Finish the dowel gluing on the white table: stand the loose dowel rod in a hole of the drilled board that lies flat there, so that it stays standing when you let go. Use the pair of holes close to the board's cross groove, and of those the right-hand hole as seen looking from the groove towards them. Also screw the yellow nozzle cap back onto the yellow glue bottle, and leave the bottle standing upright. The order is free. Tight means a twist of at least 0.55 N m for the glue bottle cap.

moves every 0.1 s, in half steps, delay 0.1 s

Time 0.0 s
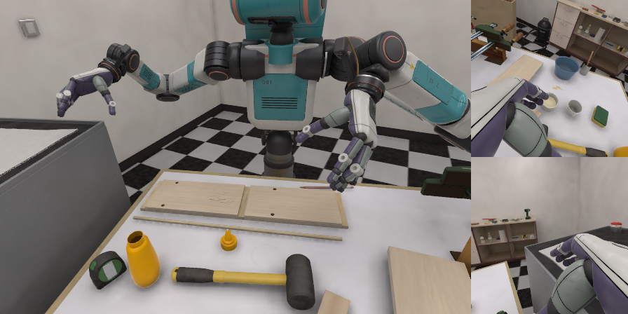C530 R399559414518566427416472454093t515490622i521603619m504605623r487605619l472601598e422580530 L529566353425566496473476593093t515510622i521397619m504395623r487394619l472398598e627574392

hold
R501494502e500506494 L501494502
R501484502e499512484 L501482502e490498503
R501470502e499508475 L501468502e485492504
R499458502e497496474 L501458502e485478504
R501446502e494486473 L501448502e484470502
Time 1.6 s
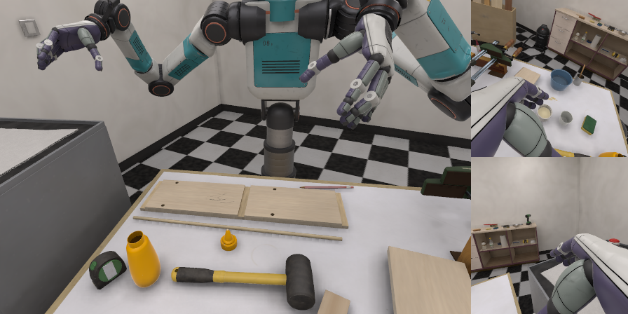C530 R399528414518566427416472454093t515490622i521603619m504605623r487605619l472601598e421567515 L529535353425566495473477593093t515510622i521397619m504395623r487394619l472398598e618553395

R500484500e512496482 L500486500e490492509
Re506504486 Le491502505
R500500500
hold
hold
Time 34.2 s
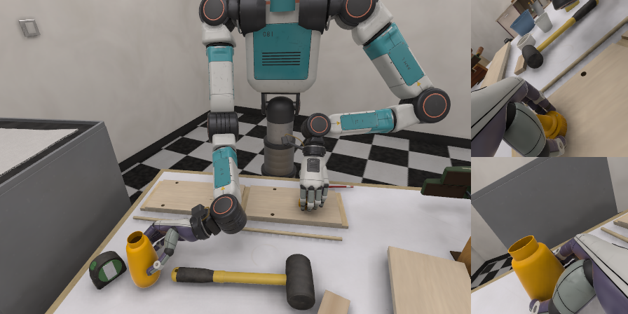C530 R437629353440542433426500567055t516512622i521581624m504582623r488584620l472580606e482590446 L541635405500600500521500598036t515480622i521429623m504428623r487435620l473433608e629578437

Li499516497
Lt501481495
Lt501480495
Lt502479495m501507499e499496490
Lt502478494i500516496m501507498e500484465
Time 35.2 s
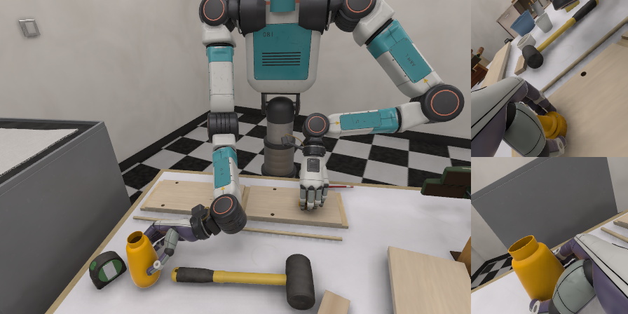C530 R437629353440543433426500567055t516512622i521581624m504582623r487584620l472580606e482590446 L541635405500600500521500598035t515480622i522431623m504429622r487437620l472434608e628570421

Lt502482496i498512498m500506499e482468445
Le480466445
Rt499524495 Le476466446
Le472466446
Le468464447
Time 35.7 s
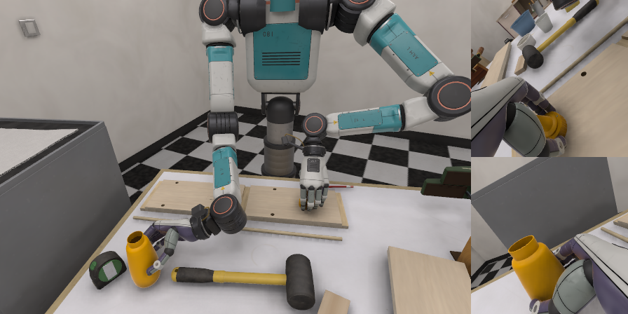C530 R437629353440542433425500567055t516512622i521581624m504582623r487584620l472580606e482591446 L541635405500600500521500598036t515481622i521430623m504429623r487437620l472434608e622561406

Le464462448
L498498501t502481495i500514497m501506498e461462451
R501478502e489502505 L499482496e474464462
R501448502e480504510 L498458492e495466476
R504432501498498501500e484506517 L496446487500496500500t502480495i499514497e504470486
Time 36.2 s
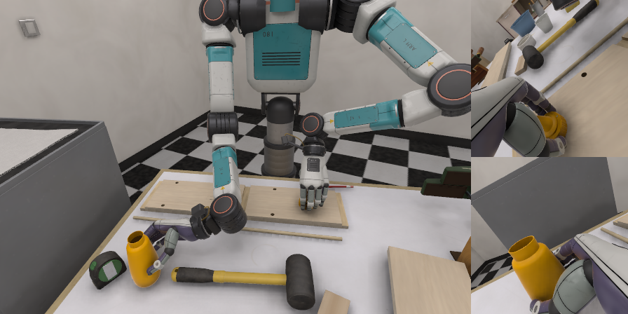C530 R437626353440543433426500567055t514512622i521581624m504582623r487584620l472580606e480591447 L541632404500600500521500598036t515481622i522431623m504429623r487437620l472434608e615551395

R514436504498494501500e493510521 L496444478500492500500e502472487
R523450508501488502500 L491448467500488500500
R533464513501482502500 L488450458500482500500
R547480518498476501500 L485454448500476500500t502482496i499512498
R558492521498470501500 L483456442500472500500e478480481
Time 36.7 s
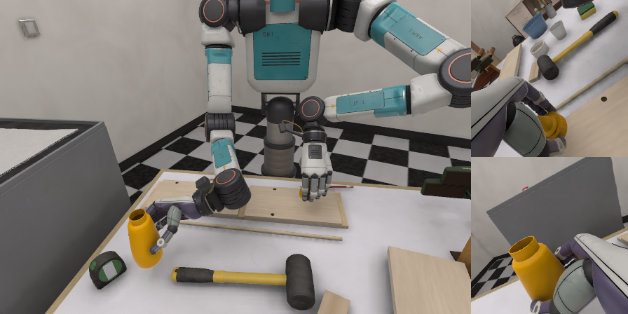C530 R444613355447543427419500558055t514512622i521581624m504582623r487584620l472580606e479595457 L539618395499600500509500600036t515481622i522431623m504429623r487437620l472434608e615545392

R565502523500466500500 L480456439499470498500e467470472
R567506524500464500500 L480456437499468498500e465470473
R568508526498464501500 L478458440500468500500e467480480
R568508526498464501500 L478462446500470500500t502481496i499514497e466486483
R569508524500464500500 L472464452500470500500
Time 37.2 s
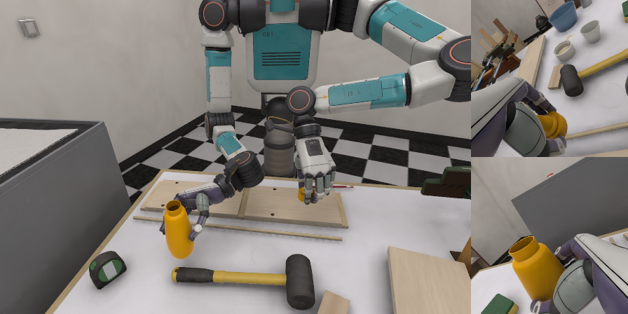C530 R463614361474542413404500529055t514512622i521581624m504582623r487584620l472580606e477599474 L534607379500600500480500598036t515481622i522430623m504429623r487437620l472434608e606539386

R567508524500464500500 L463468459500468500500
R567508524500464500500e471498546 L459470466499468498500t502480495m500506498
R567508524500464500500e467496539 L455474475498468499500t503477494i499515497m500507498e431494484
R560510520500466500500 L449478481498468501500t503475492i499516496m500508497e420478481
R553514518500470500500e487498529 L442482486500468500500t503474492e414468483
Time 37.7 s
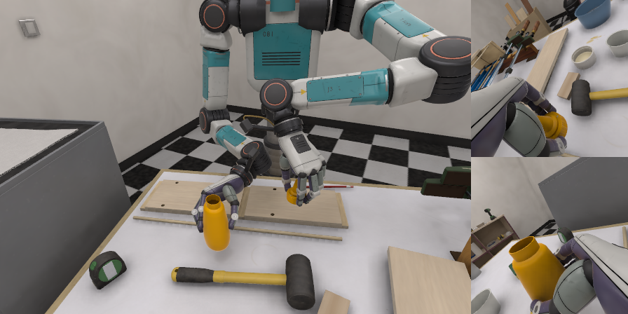C530 R482617367504543410400500496055t514512622i521581624m504582623r487584620l472580606e470598485 L523599369500600500452500588035t516481622i522431623m504430623r487437620l472434608e589537381

R542518515500476500500e499500525 L436484493500468500500e409470489
R532520511498482501500e497500518 L434486502498468501500t502476493e408486497
R521526508500488500500e494498508 L433490505498468501500e413504508
R512530505500494500500e498498501 L433492505500468500500e415512514
R505532503 L439498505500472500500
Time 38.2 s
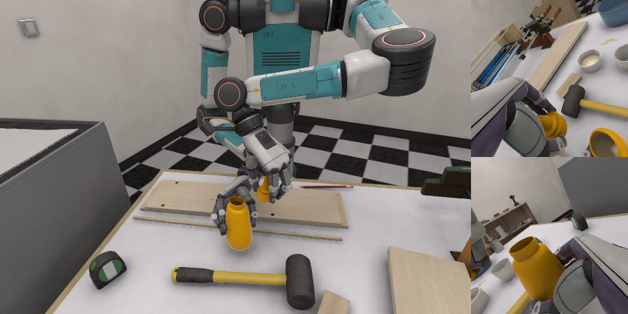C530 R492623370520543412402500478055t514512622i521581624m504582623r487584620l472580606e470598489 L505595368500600500427500569035t516480622i522431623m504430622r487437620l472434608e564534382

R502532499 L447504505500476500500
R500522500 L459510503500482500500
R500508500 L472518504501486502500e460508514
L484526502499492502500
L492532500
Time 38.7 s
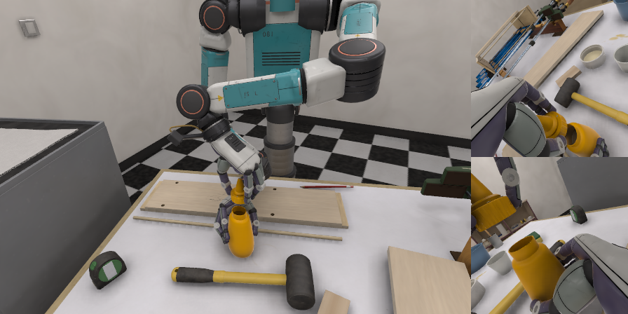C530 R493629370520542412402500478055t515512622i521581624m504582623r487584620l472580606e470598489 L493598369500600500416500554035t516480622i522431623m504430622r487437620l472434608e551538386

L498524501
L500510500500500500500
hold
hold
L501510502
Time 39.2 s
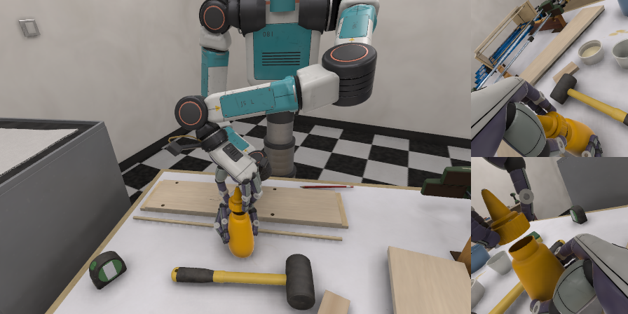C530 R493629370520542412402500478055t515512622i521581624m504582623r487584620l472580606e470598489 L493603369500600500415500553035t516480622i522431623m504430622r487437620l472434608e551539387

L502520501
L501520502
L500516500
L500516500
L500514500
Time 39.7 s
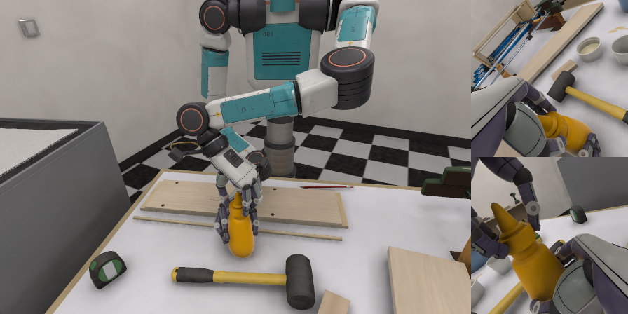C530 R493629370520542412402500478055t515512622i521581624m504582623r487584620l472580606e470598489 L493607369500600500415500553035t516480622i522431623m504430622r487437620l472434608e550542388

L500508500
hold
L501502502
Ri498492500m501490498r501496500
L501502502500506500500
L498502501500544500500
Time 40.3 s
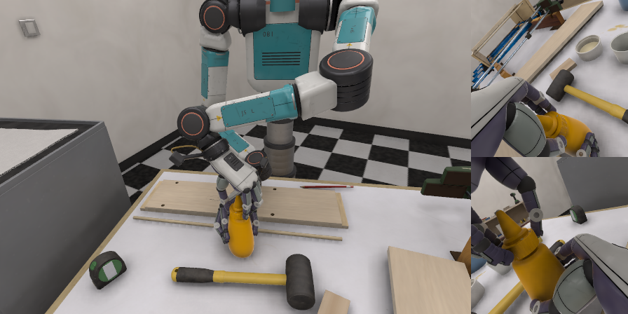C530 R493629370520542412402500478055t515512622i521582624m504582623r488584620l472580606e470598489 L493609369500600500416500554035t516480622i522431623m504430622r487437620l472434608e551542388

L498502501500584500500
L499504502500604500500
L501502502500608500500
L501502502502608499500t500476493i498517496m501508497
L501504502502608499500
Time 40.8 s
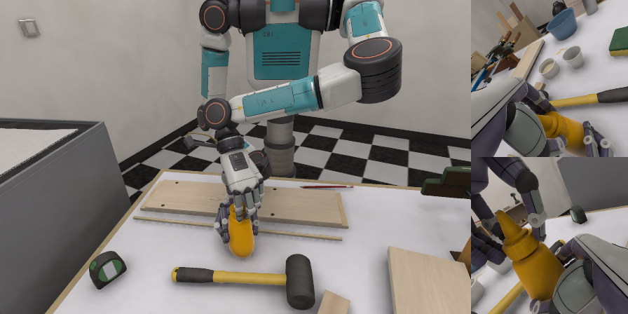C530 R493629370520542412402499478055t515512622i520582624m504582623r488584620l472580606e470598489 L492609369500600500481500598035t517480622i522431623m504430622r487437620l472434608e567534381

L501504504500608500500e579458484
L501502504500608500500
L503504503500608500500e564450492
L505504503501606502500
R501500502499498498500 L505504503502594501500e511432495
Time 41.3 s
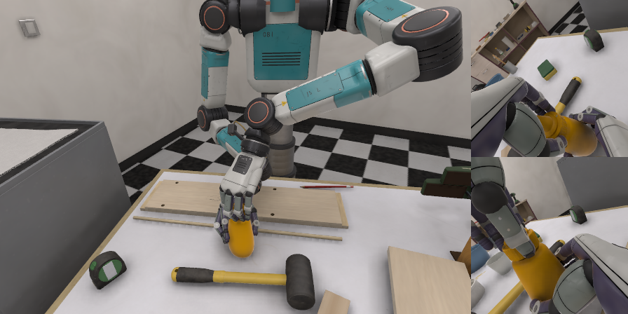C530 R493629370520542412402499478055t515512622i520582624m504582623r488584620l472580606e470598489 L492609370500600500573500568035t516480622i520431623m504430622r487437620l472434608e584521378

L504504501502580499500
R500500500 L502504501500570500500e434404502
R500500500500500500500 L504502499501548502500
Rt498524495i500492500 L503502497500526500500
L503502497500516500500t499476493i500517496m501508498
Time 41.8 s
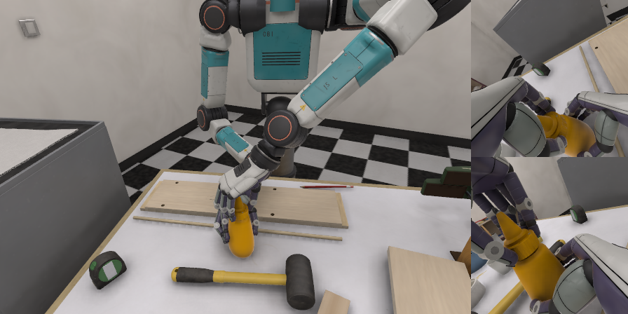C530 R493629370520542412403500477055t515512622i520582624m504582623r488584620l472580606e470598489 L492609371500600500599500514035t516480622i520431623m504430622r487437620l472434608e571502379

L501502496498514501500
L501502498498514501500e474488505
L501500498500514500500e488498501
L501502498500514500500
L503502497499516498500e503512497
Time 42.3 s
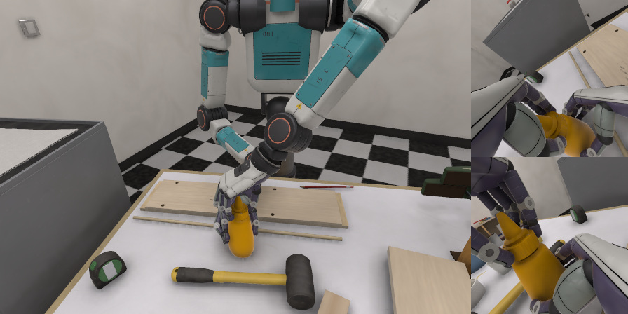C530 R493629370520542412403500478055t515512622i520581624m504582623r488584620l472580606e470598489 L492609371499600500600501501035t515480622i521431623m504430622r487437620l472434608e567499380

L504502499499514498500
L503502497500514500500
L503502497500514500500
L501502498500514500500
L501502498500514500500
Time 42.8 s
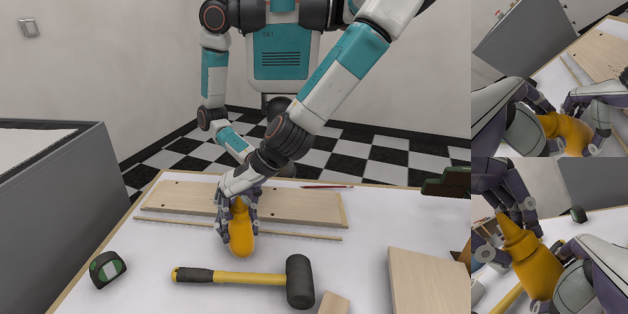C530 R493629370520542412403500478055t515512622i520581624m504582623r488584620l472580606e470598489 L493609371500600500599500487035t515480622i521431623m504430622r487437620l472434608e567500379

L501502498500514500500
L501502498500520500500
Re500500500 L500502500500554500500e501536496
L500502500498590501500e502568493
L503502497498604501500e491590496
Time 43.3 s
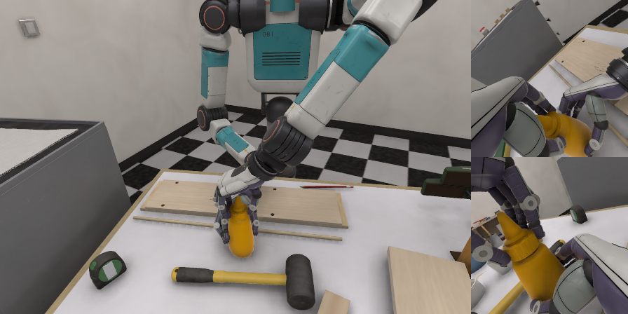C530 R492629370520542412403500478055t515512622i520582624m504582623r488584620l472580606e470598489 L493609371499600500589501455035t515481622i521431623m504430622r487437620l472434608e566507379

L505502496500606500500e470600504
L503504497499606498500e447596517
L503504495498608499500e421576529
L504504493498608499500e409562537
L503504495499608498500e409556545
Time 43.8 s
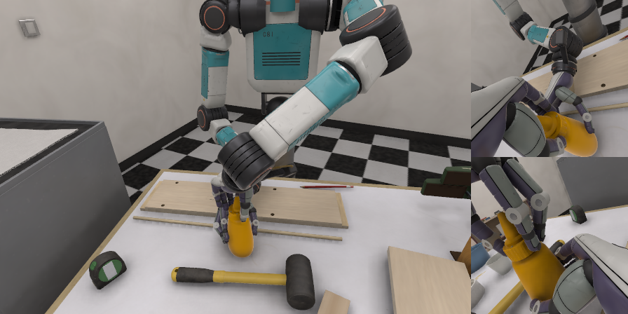C530 R492629370520542412403500478055t515512622i520582624m504582623r488584620l472580606e470598489 L493609370499600500510500400035t515480622i521431623m504430622r487437620l472434608e551529384

L501504498499606498500e418548547
L501504496499606498500e435536543
L499504496498608499500e457524531
L498504499498602499500e480514516
L496502499498564499500
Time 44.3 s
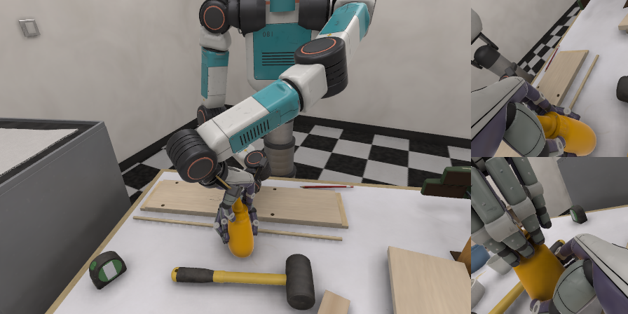C530 R492629370520542412403500478055t515512622i520582624m504582623r488584620l472580606e470598489 L494609370500600500422500437035t514480622i521431623m504429622r487437620l472434608e538537392

L498502501500524500500t503476494m501509497
L498502501
hold
Rt498528493i501489500m500488498 Lt501482496i499513497m500507498
Rt500539488i500483499m500485497r500494499 Lt500494499i499504499m500502499
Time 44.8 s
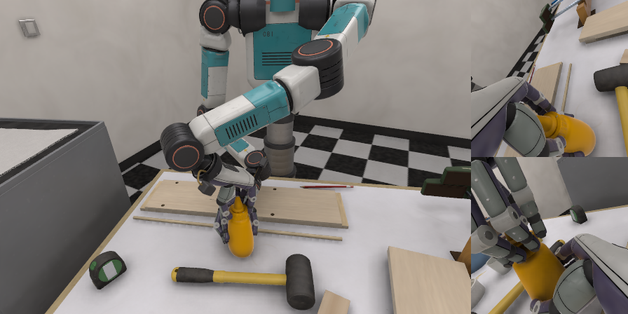C530 R492629370520542412403500478055t515512622i521581624m504582623r488584620l472580606e470598489 L494609369500600500412500453035t515480622i521431623m504429622r487437620l472434608e537537392

Rt500540487i500482499 Lt500501500i500499500m500499500
Rt501541486i500480498m501483497l500498501 Lr500499500l500499500
Rr500493500 Lt500501500r500498500l500498500
Lt500501500i499500500m500499500
Lt500503500i500498500m500497500r500496500l500496500
Lt500506499i500492499m500493500r500492500l501494500
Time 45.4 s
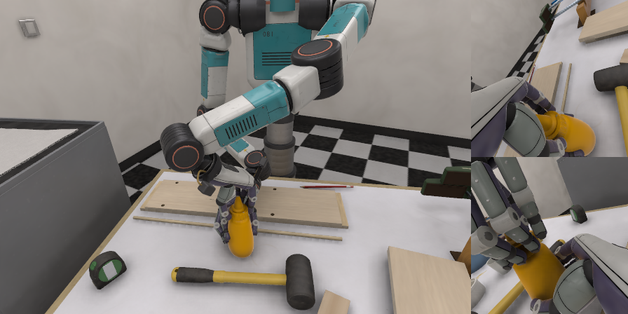C530 R493629370521542412403500477053t515513623i522580623m504582623r488584620l472578607e470598489 L494610369500600500412500453040t515482622i521428623m504427622r487435620l472433608e537537393

Lt500506499i500488499m500490500r500489500l500486499
Lt500503500i500491500m500493501r500488500l500487498
Li500497500m500498500r500490500
Ll500496499e498490499
Le493476496
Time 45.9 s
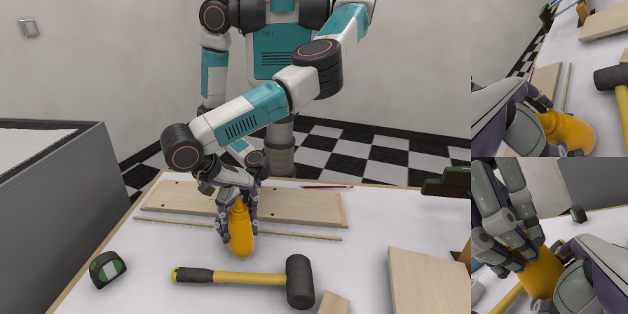C530 R493629370521542412403500477053t515513623i522580623m504582623r488584620l472578607e470598489 L493610370500600500412500453055t515488622i521417623m504418623r487419620l473417606e537537392

Le491470496
Le489470499
Le486472502
L500498500500500500500e485472504
L500498500500496500500i500499500m500499500r500499500l500499500e485474504
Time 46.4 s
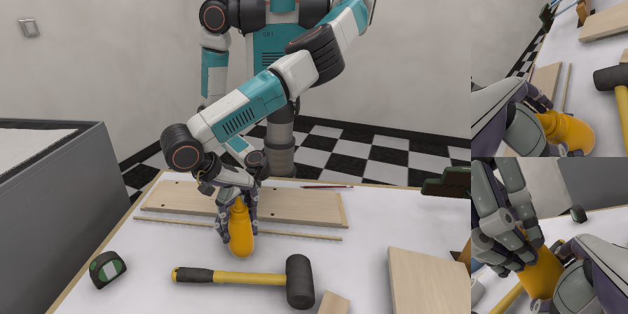C530 R493629370521542412403500477053t515513623i522580623m504582623r488584620l472578607e470598489 L493610369500600500412500453054t515487622i521418623m504418622r487418620l473416606e534529393

L501498504500466500500e492488502
L502498501500426500500r500499500
L502496499500404500500
R500500500 L501498502500398500500
L499500502500398500500
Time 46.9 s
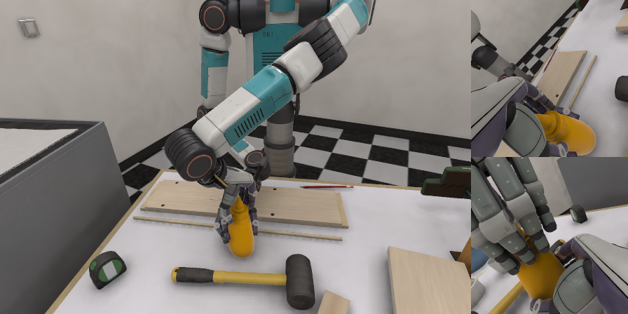C530 R493629370521542412403500477053t515513623i522580623m504582623r488584620l472578607e470598489 L494609370500600499450500413055t515487622i521417623m504418622r487417620l473416606e539529389

Rt501542485i499482498m500483496r501493500 L501500502501398502500
L501498504501398502500e604474458
L501498504501396502500
L499498502501396502500
L499498502501398502500
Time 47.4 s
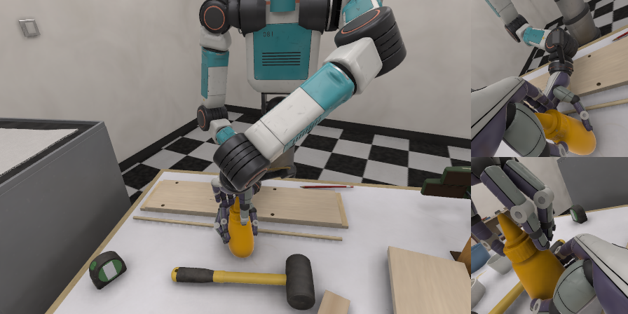C530 R493629370521542412403500477053t515513623i522580623m504582623r488584620l472578607e470598489 L493610370501600499544499410055t515487622i521417623m504418622r487417620l473416606e565523379

L499498502501398502500e578452488
L499498502501398502500
L497498503499398502500
L495498504499402502500
L499498502499430502500
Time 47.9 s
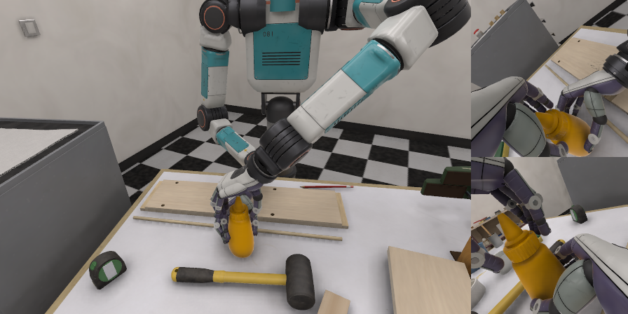C530 R493629370520542412403500477053t515513623i522580623m504582623r488584620l472578607e470598489 L493610370501600500599499485055t515487622i521417623m504418622r487417620l473416606e571504378

L502498499500464500500
L500498500501482502500
L498498501499486502500e496496501
L501500502499486498500e502500499
L502500501499486498500
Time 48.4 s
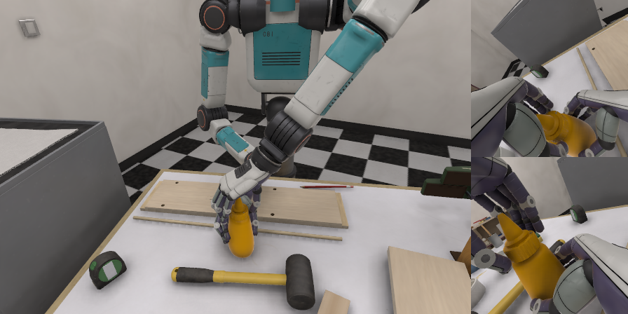C530 R493629370521542412403500477053t515513623i522580623m504582623r488584620l472578607e470598489 L492609370499600500599501516055t515487622i521417623m504418622r487417620l473416606e567498380

L502500501500486500500
L501500502500486500500
L500500500500486500500
L500500500500486500500
L500500500500486500500
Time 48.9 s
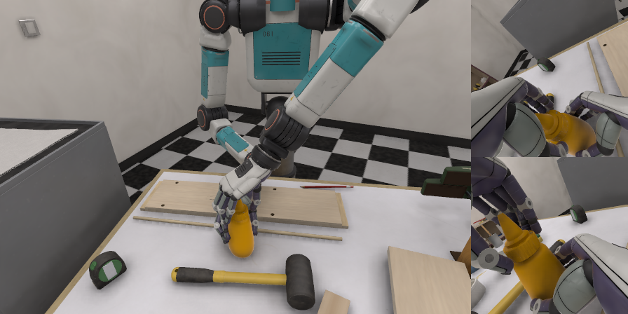C530 R493629370521542412403500477053t515513623i522580623m504582623r488584620l472578607e470598489 L493609370500600500596500529055t515487622i521417623m504418622r487417620l473416606e566498380

L498498501500486500500
L498498501500486500500e498500501
L500498500500486500500
L500500500500462500500
L496498499500426500500e501524496
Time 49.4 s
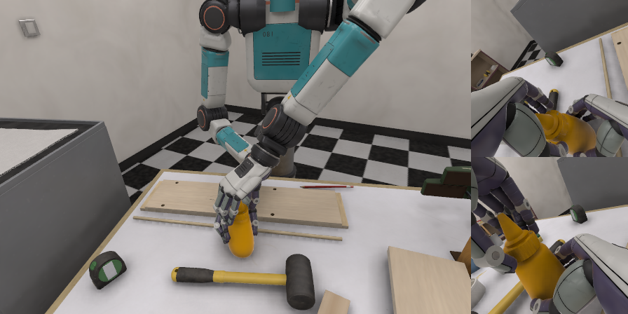C530 R493629370520542412403500477053t515513623i522580623m504582623r488584620l472578607e470598489 L493609370500600500590500544055t515487622i521417623m504418622r487417620l473416606e565498380

L496500499500406500500e519570488
Re497500497 L501502498500400500500e526606488
L504502499500398500500e512626497
L504502499501396498500e488618508
L503500497499396498500
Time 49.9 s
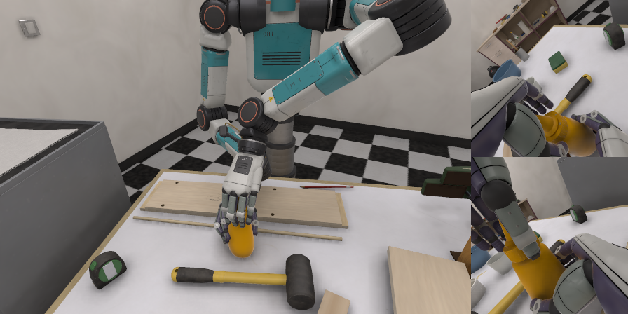C530 R493629370520542412403500477053t515513623i522580623m504582623r488584620l472578607e470598489 L492609370499600500522500598055t515487622i521417623m504417622r487417620l473416606e568523379

L502500499499398498500e435554521
L499500498500398500500
L499500498498396501500
L502500499498424499500
L501500502499466498500
